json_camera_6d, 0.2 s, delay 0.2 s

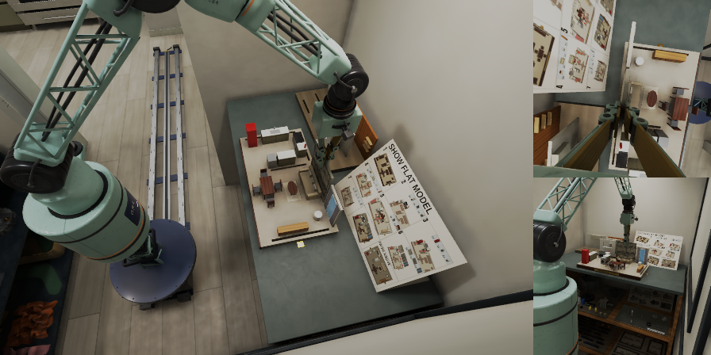R 205 -63 942, 1 56 83, -98 17 -10, 7. Base. Camera 949, -1 -54 -84
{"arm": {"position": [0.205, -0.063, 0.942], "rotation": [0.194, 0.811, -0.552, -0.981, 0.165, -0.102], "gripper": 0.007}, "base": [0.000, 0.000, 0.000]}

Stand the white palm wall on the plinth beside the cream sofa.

{"arm": {"position": [0.204, -0.064, 0.947], "rotation": [0.194, 0.811, -0.552, -0.981, 0.166, -0.101], "gripper": 0.000}, "base": [0.000, 0.000, 0.000]}
